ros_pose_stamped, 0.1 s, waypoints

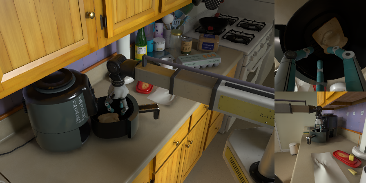R 487 569 112, 0 2 -100, 85 52 1, 43, tips 0 -30 147, 26 15 147, -26 15 147. Camera -451 610 881, 81 -11 -58, -14 -99 0
pose: {position: {x: 0.4872, y: 0.5689, z: 0.1122}, orientation: {x: -0.487, y: -0.873, z: -0.008, w: 0.004}}
gripper: {position: 0.0434}
thumb: {thumb_x: 0.0000, thumb_y: -0.0297, thumb_z: 0.1468}
index: {index_x: 0.0259, index_y: 0.0150, index_z: 0.1468}
middle: {middle_x: -0.0257, middle_y: 0.0146, middle_z: 0.1467}

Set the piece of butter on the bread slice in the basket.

pose: {position: {x: 0.4840, y: 0.5755, z: 0.1144}, orientation: {x: -0.514, y: -0.856, z: -0.045, w: 0.031}}
gripper: {position: 0.0435}
index: {index_x: 0.0255, index_y: 0.0149, index_z: 0.1468}
middle: {middle_x: -0.0257, middle_y: 0.0147, middle_z: 0.1466}
